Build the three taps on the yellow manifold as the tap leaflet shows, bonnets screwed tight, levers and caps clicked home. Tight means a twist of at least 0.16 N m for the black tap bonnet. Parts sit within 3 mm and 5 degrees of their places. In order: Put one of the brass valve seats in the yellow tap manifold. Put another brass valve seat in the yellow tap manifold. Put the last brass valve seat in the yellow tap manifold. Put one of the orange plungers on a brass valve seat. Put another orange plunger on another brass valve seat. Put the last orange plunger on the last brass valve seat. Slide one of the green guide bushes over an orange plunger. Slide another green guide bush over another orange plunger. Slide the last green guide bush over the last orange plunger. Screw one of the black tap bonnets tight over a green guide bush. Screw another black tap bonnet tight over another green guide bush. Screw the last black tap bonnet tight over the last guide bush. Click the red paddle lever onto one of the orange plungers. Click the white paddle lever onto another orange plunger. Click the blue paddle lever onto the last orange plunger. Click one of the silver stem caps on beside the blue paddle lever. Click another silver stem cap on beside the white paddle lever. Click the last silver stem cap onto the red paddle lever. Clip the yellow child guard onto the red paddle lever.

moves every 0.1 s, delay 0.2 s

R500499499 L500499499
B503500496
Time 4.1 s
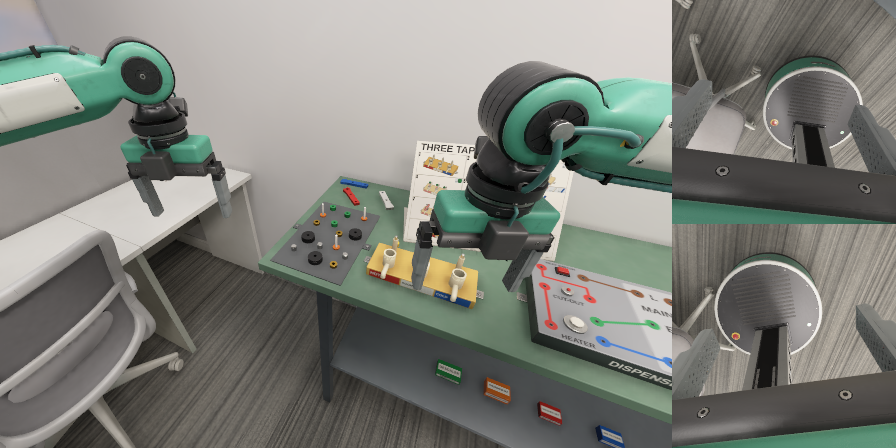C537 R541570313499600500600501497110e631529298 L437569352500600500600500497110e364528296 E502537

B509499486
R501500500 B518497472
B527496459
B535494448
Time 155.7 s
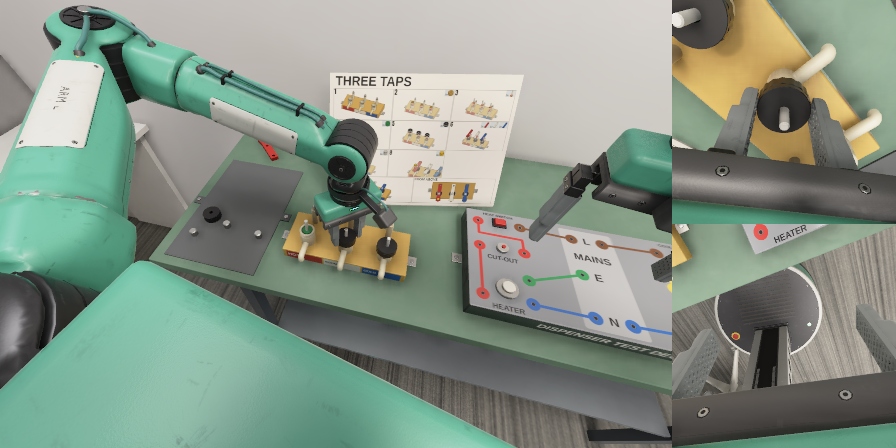C552 R571565293499600500591501458110e647524244 L504619336500600500403500477041e417541359 E525552

L498500500500557500500e500499500
L498500500500557500500
L498500500500557500500e501499500
L498500500500558500500
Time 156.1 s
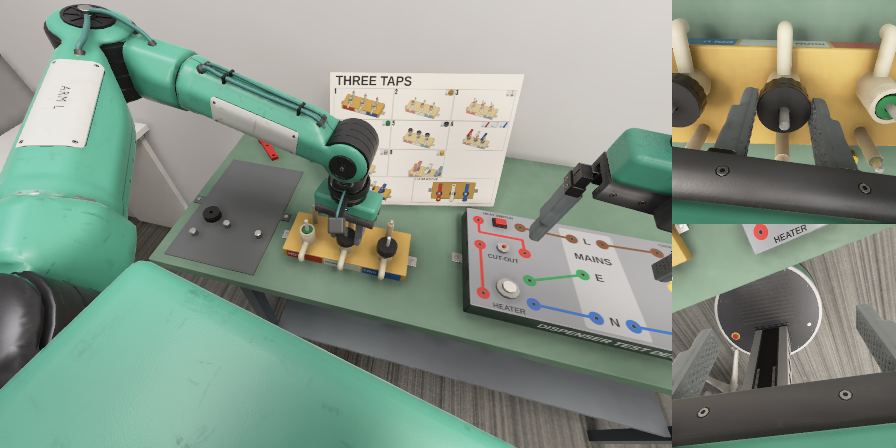C552 R571565293499600500591501458110e647524244 L504618336500600500418500558041e417540359 E525552

L499500500500556500500
L499500500500547500500e499500501
L499500500499533500510
L499499500500506500500
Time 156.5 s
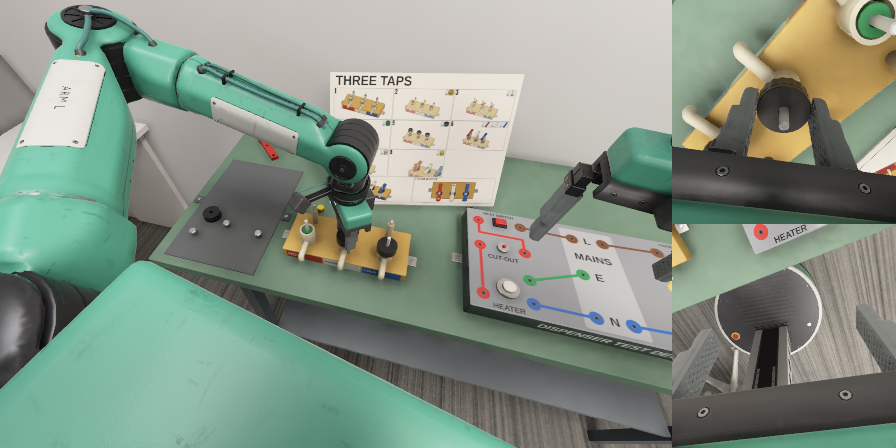C552 R571565293499600500591501458110e647524244 L504619336500600500484500599041e417541359 E525552

L499499499500479500500
L499499499500459500500e499501500
L500499499500447500500
L500499499501443500500e501499500
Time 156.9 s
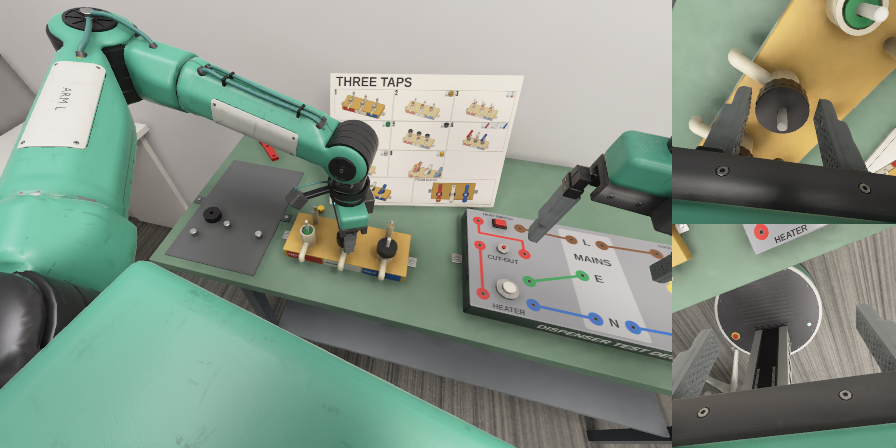C552 R571565293499600500591501458110e647524244 L504619336500600500464500593051e417541359 E525552

L500500499501442500500
L500499499500442500500e501499500
L499499499500441500500
L499499499500441500500
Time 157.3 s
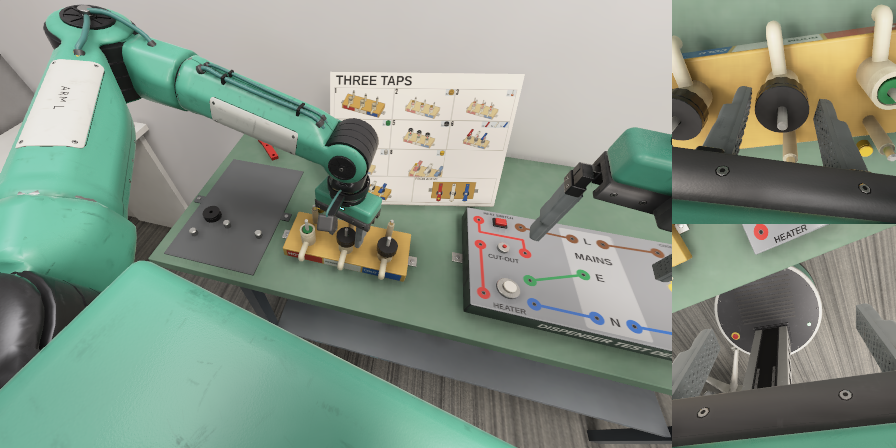C552 R571565293499600500591501458110e647524244 L504618336500600500406500534051e417540359 E525552

L500500499500442500500e503499500
L500499499500442501500
L500499499501441501500
L499499499501441500500
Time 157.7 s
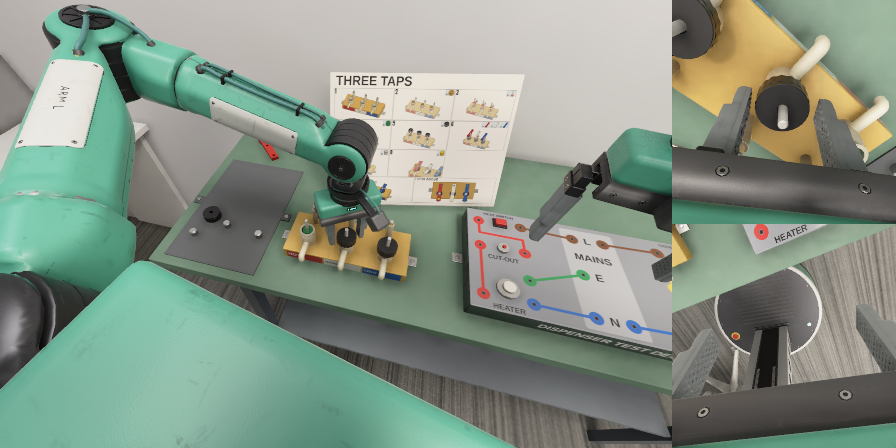C552 R571565293499600500591501458110e647524244 L504619336500600500413500451051e417540359 E525552

L499499499500441500500e500500500
L499499499500441500500
L500500499500442500500
L500500499500442500500e501500500
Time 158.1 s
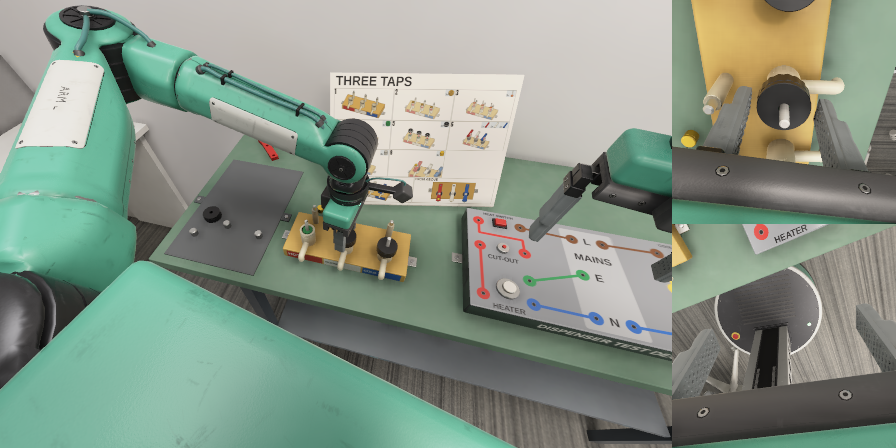C552 R571565293499600500591501458110e647524244 L504619336500600500482500402051e417541359 E525552

L500499499500442500500
L500499499501442501500
L499499499500442501500e502499500
L499499499500442500500
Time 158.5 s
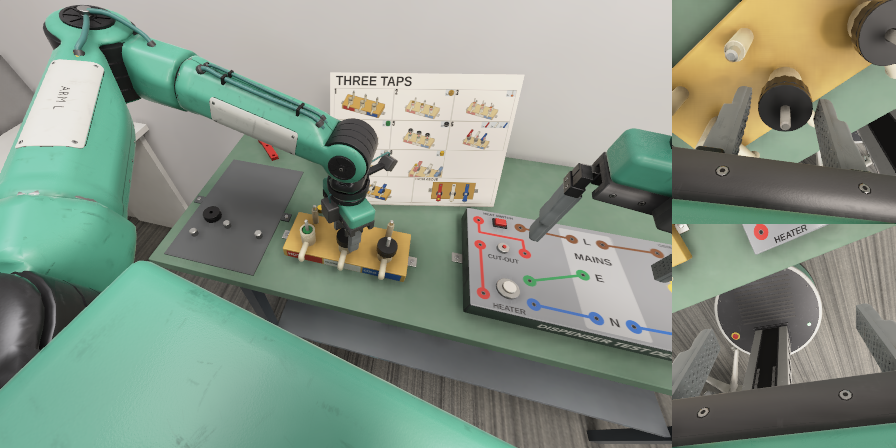C552 R571565293499600500591501458110e647524244 L504619336500600500564500423051e417541359 E525552

L499499499501441500500
L500499499501442500500
L500499499500442500500e502499500
L500500500500441500500
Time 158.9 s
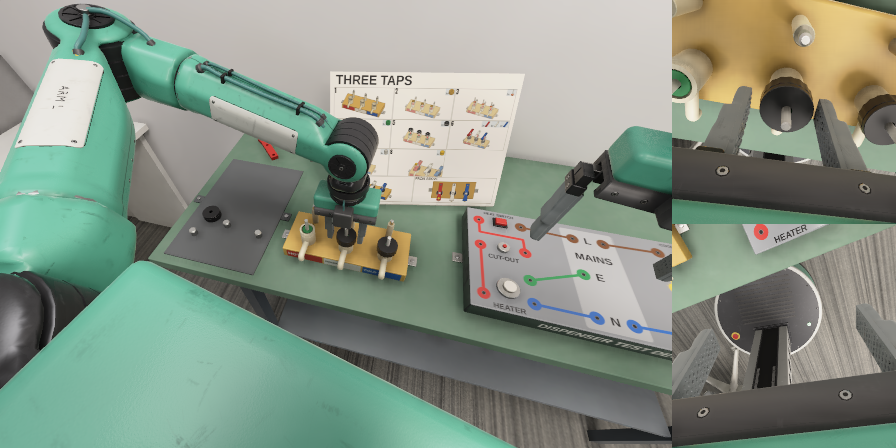C552 R571564293499600500591501458110e647524244 L504618336500600500600500498051e417541359 E525552

L500499499501443500500
L499499499501452500500
L499499499500465500500e500499500
L499500499500480500500
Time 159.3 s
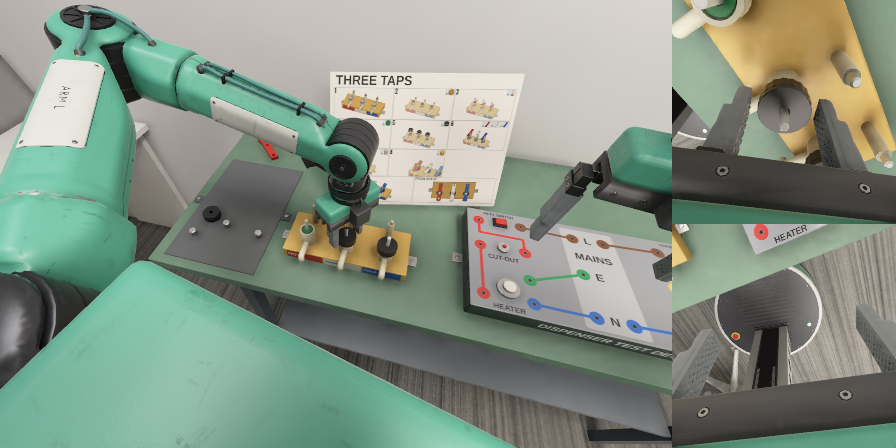C552 R571565293499600500591501458110e647524244 L504618336500600500570500571051e417541359 E525552

hold
hold
L500499499
L500499499500502500487
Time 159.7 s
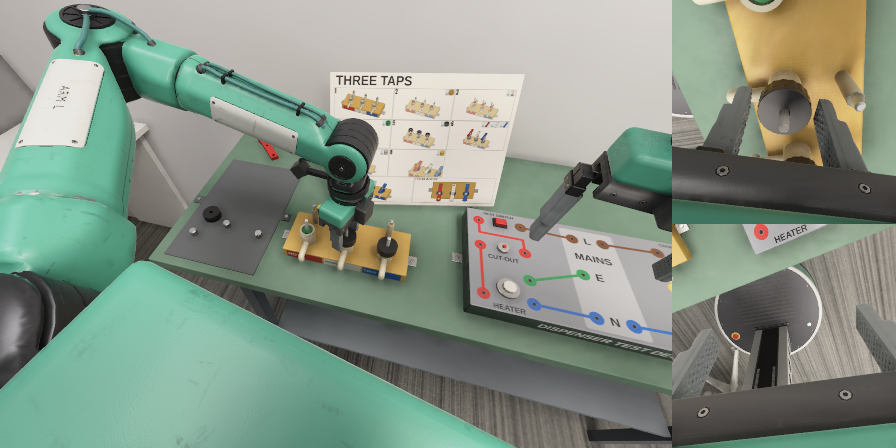C552 R571565293499600500591501458110e647524244 L504618336500600500557500582051e417540359 E525552

L500499499500513500500
L499499499500527500500
L499499499500543500500e501499500
L499499498500553500495
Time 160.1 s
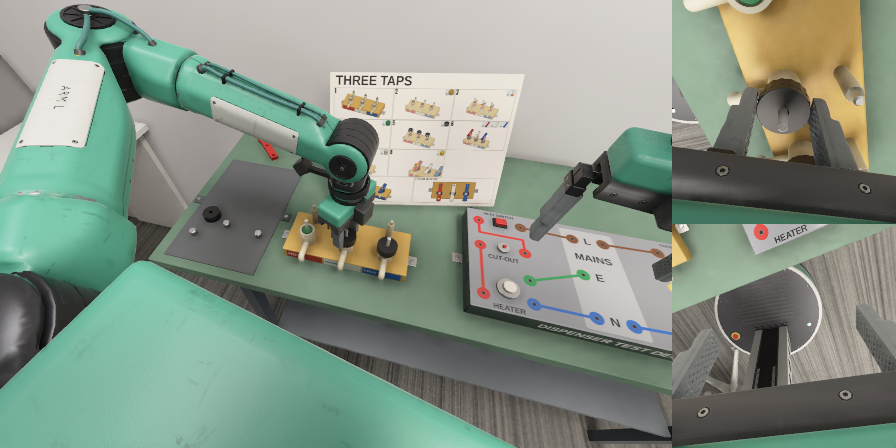C552 R571565293499600500591501458110e647524243 L504618337500600500572500570041e417541359 E525552

L499499498499558500500
L499499498499558500500e501499500
L498499498499558500500
L498499498500559500500
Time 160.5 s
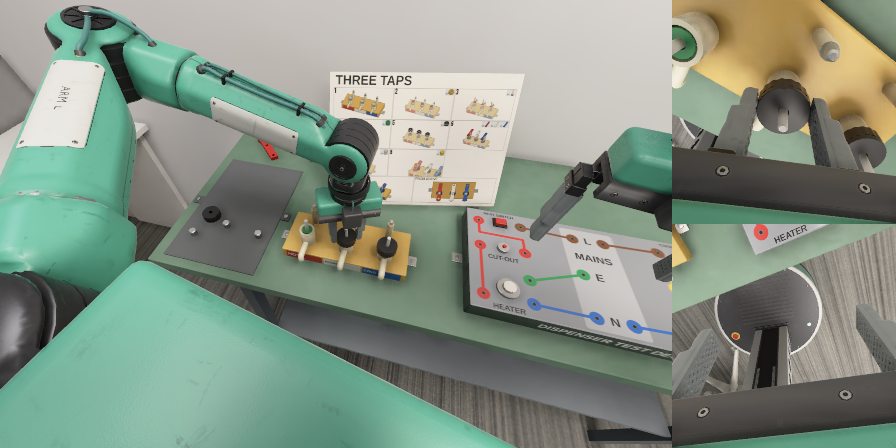C552 R571565293499600500591501458110e647524243 L504618336500600500600500495041e417540358 E525552

L498499498499560500500e501500500
L498499498499559500500
L497499498499559500500
L497499499499559500500e499500500
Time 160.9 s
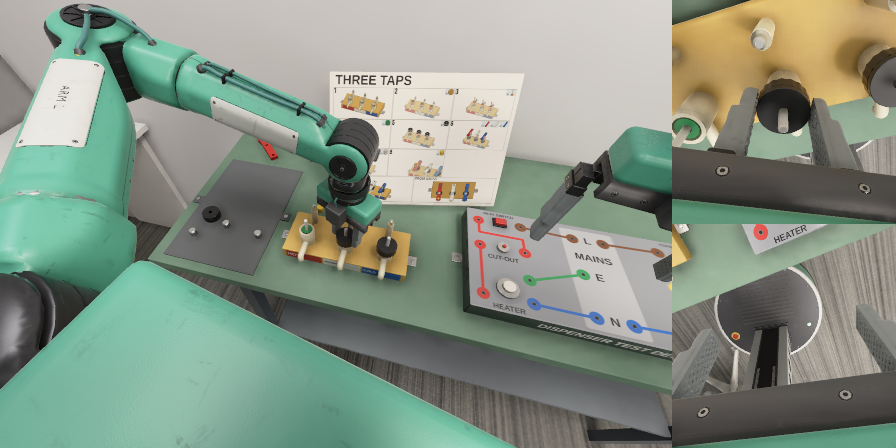C552 R571565293499600500591501458110e647524243 L504618336500600500561500421041e417540359 E525552

L497499499500558500500
L497499499500559500500
L497499499500559501500e502498500
L497499500500558501500
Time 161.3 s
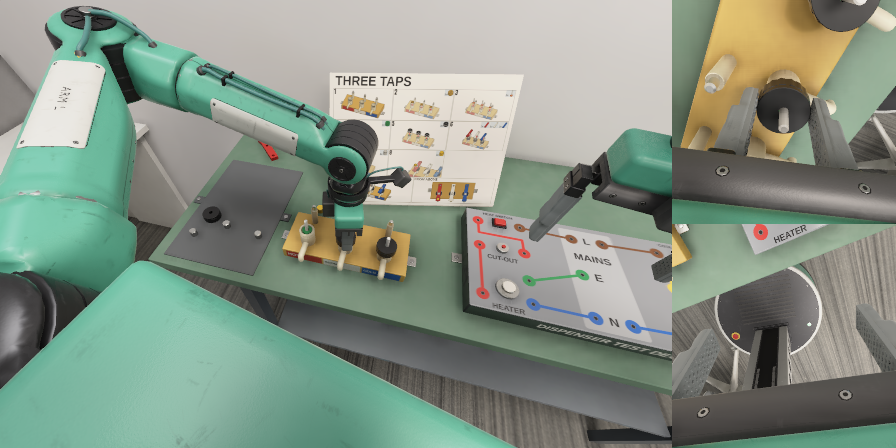C552 R571565293499600500591501458110e647524244 L504619336501600500478500402041e416541359 E525552

L497499500500559501500
L497499500500559500500e500500500
L497499500500559500500
L497499501500559500500e502498499
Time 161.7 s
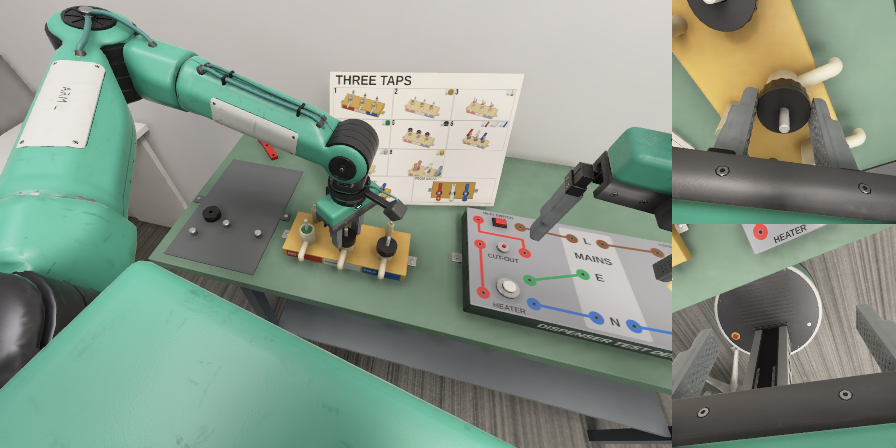C552 R571565293499600500591501458110e647524244 L504619336501600500412500453041e417541359 E525552

L498499501500559500500
L498499501501558500500
L498499501501558500500e502498500
L498499501500559500500
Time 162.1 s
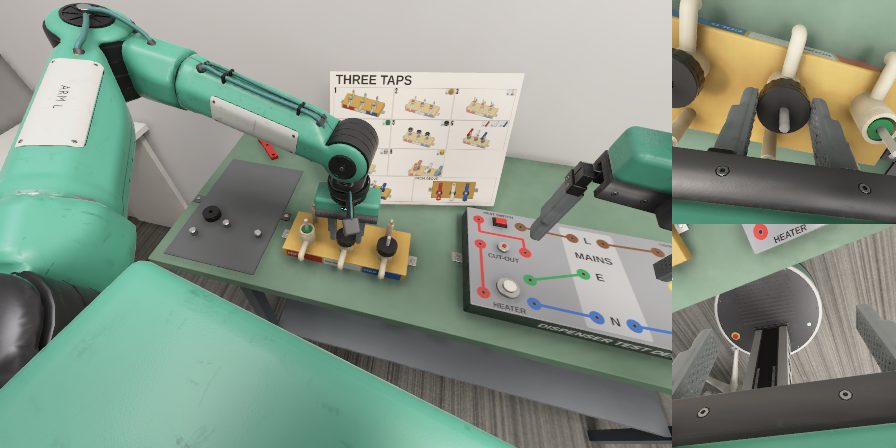C552 R571564293499600500591501458110e647524244 L504618336500600500407500537041e417540359 E525552

L499499501500559500500
L499499500500557500500e499500501
L499499500500548499500
L499499500500534500510
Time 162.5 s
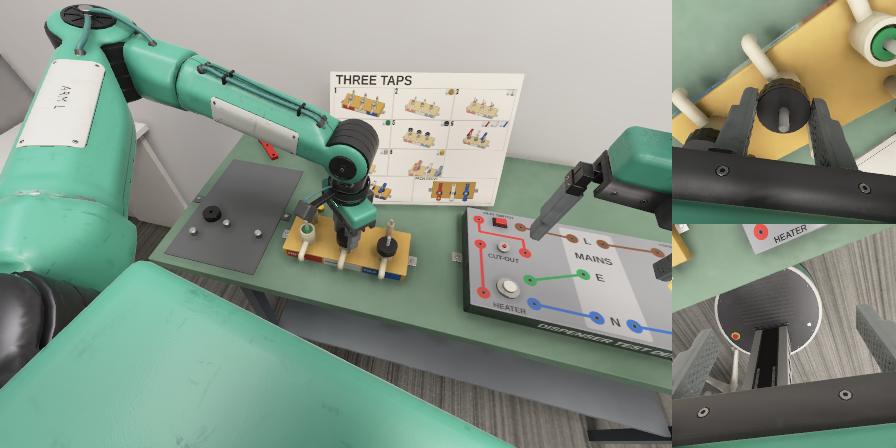C552 R571565293499600500591501458110e647524244 L504619336500600500468500595041e417540359 E525552

L499499500500506500500
L499499499500480500500e500499500
L500499499500459500500
L500499499500447500500e501499500
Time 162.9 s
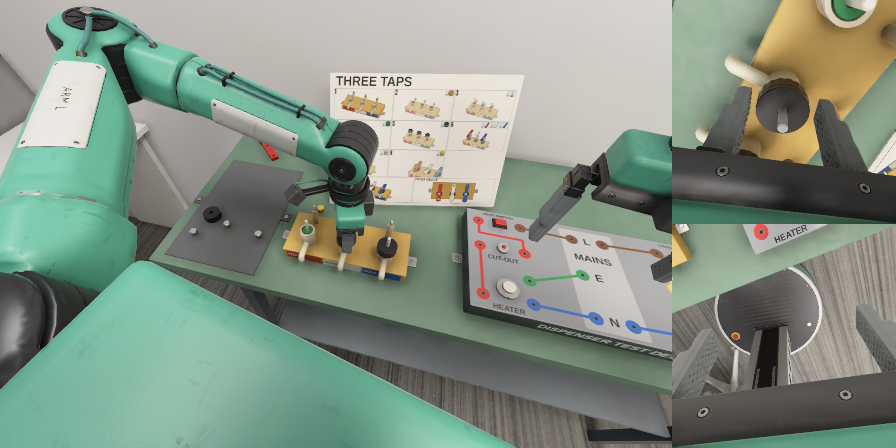C552 R571565293499600500591501458110e647524244 L504619336500600500482500598051e417541359 E525552

L500499499500442500500
L499499499500441500500
L499500499501442500500e502499500
L500500499501441500500
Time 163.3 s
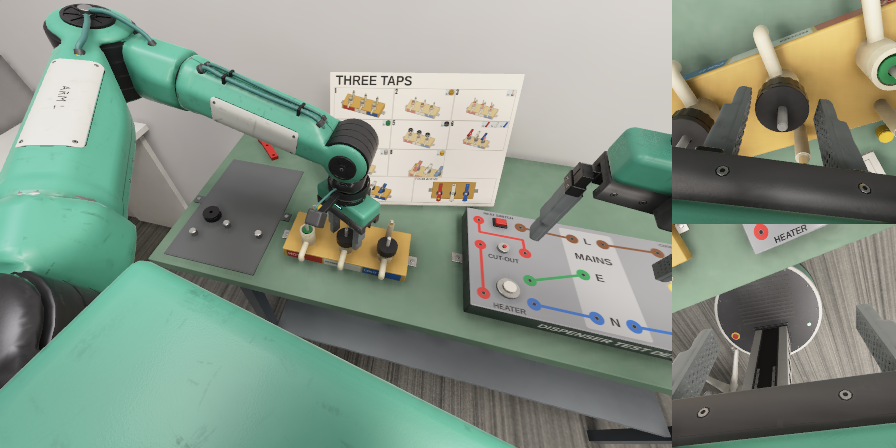C552 R571565293499600500591501458110e647524244 L504619336500600500416500554051e417541359 E525552

L500499499500442500500
L499499499500442500500e500501500
L499499499500442500500
L500499499500441500500
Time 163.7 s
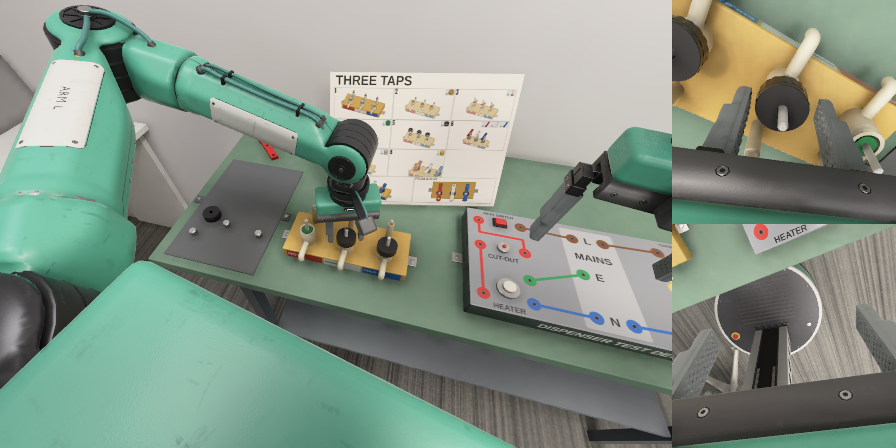C552 R571565293499600500591501458110e647524244 L504619336500600500404500470051e417540359 E525552

L500499499500441501500e502500501
L500499499500442501500
L500499499501441500500
L499500499501441500500e501500500
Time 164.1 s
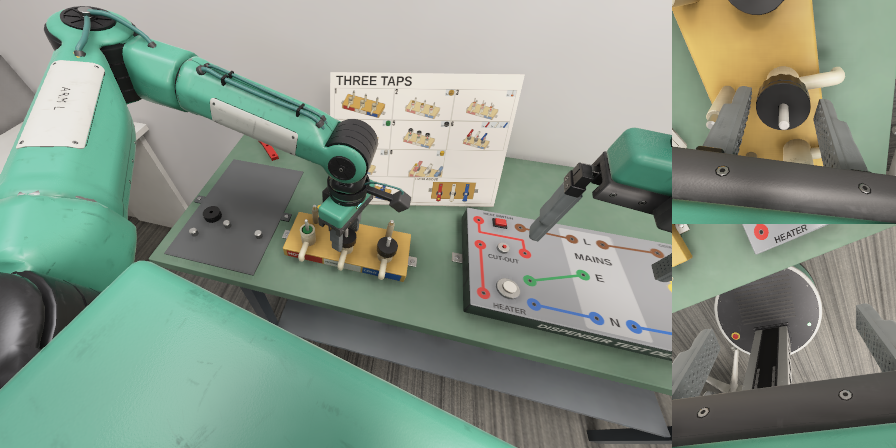C552 R571565293499600500591501458110e647524244 L504619336500600500461500408051e417541359 E525552

L499500499500442500500
L500499499500442500500
L500499500500442500500e501500500
L500499500500441500500
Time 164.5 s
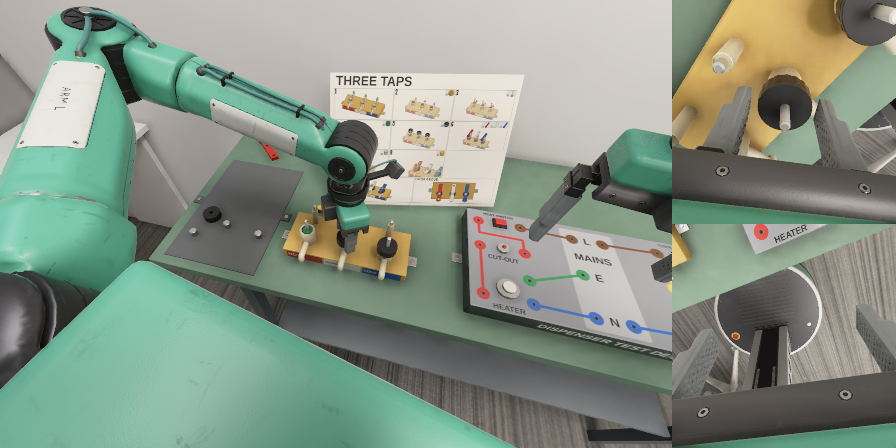C552 R571565293499600500591501458110e647524244 L504619336500600500545500411051e417541359 E525552

L499499499500441500500
L499499499500442500500e500501500
L499499499500442500500
L500499499500441501500e502500501
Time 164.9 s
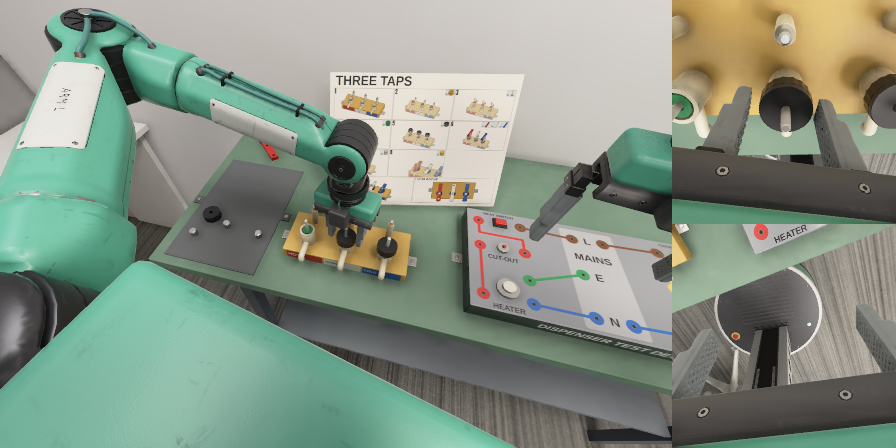C552 R571565293499600500591501458110e647524244 L504619337500600500597500477051e417541359 E525552

L500500499500441501500
L500500499501443500500e502499500
L499500499501452500500
L499498499500464500500
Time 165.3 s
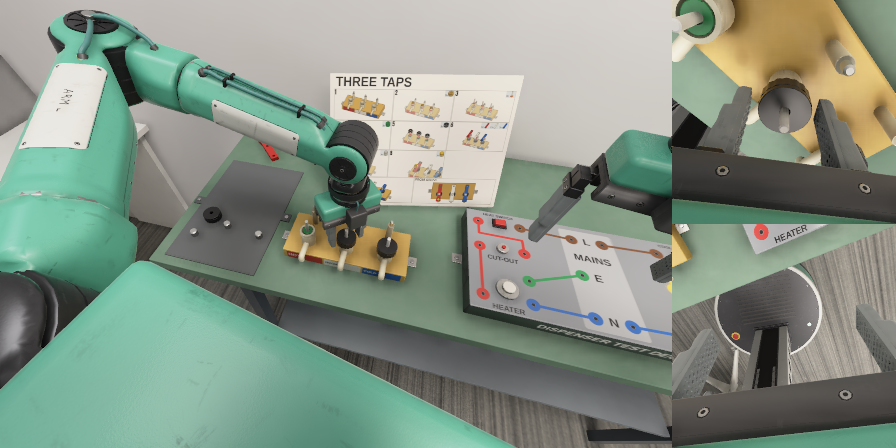C552 R571565293499600500591501458110e647524244 L504619336500600500581500559051e417541359 E525552

L500499499500480500500
hold
hold
hold
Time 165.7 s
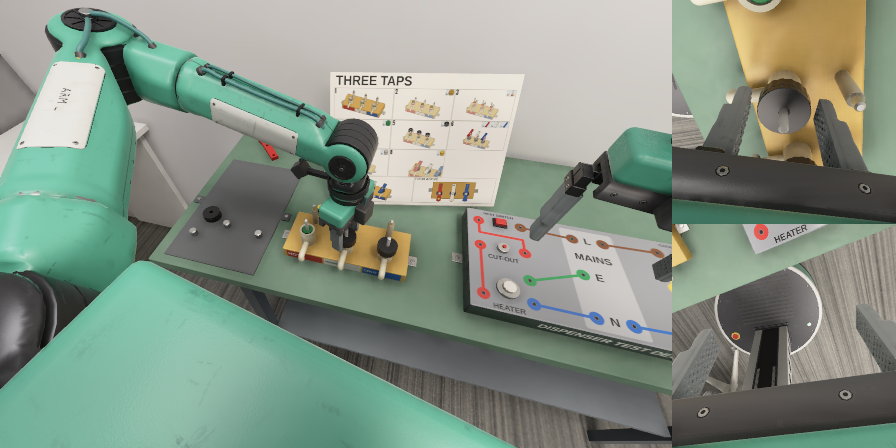C552 R571565293499600500591501458110e647524244 L504619337500600500556500583051e417541359 E525552

L499499499500514500487
L499499499500529500500e502497500
L500499499500543500500
L499499498500553500496
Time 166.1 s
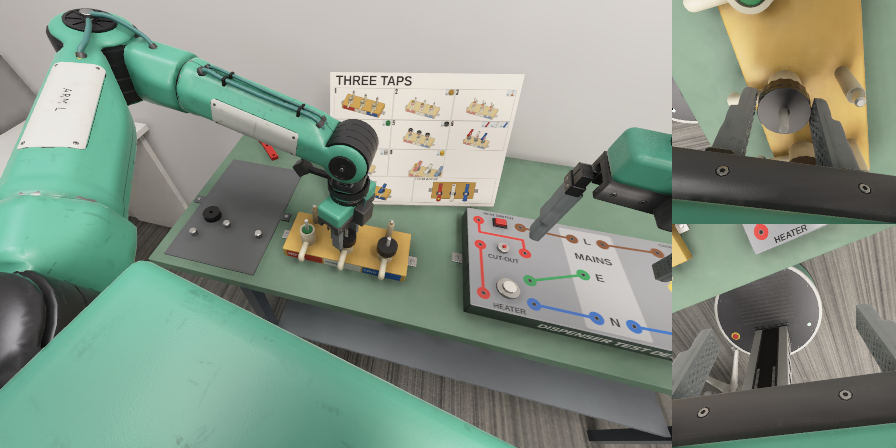C552 R571565293499600500591501458110e647524243 L504619337500600500572500569041e417541359 E525552

L499499498500557499500e499502500
L499499498499558500500
L498499498499559500500e500500500
L498499498499559500500
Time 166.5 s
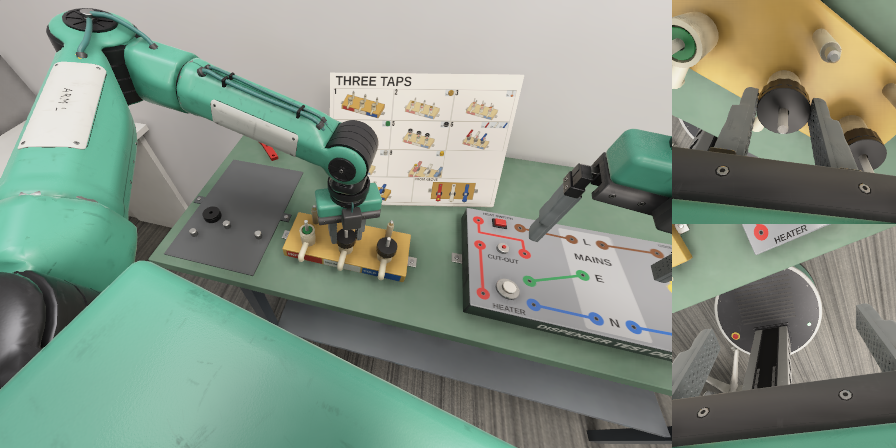C552 R571565293499600500591501458110e647524243 L504620337500600500600500496040e417542359 E525552

L498499498500559500500e500499500
L498499498500559500500
L497499498500559500500e502498499
L497499499500558501500
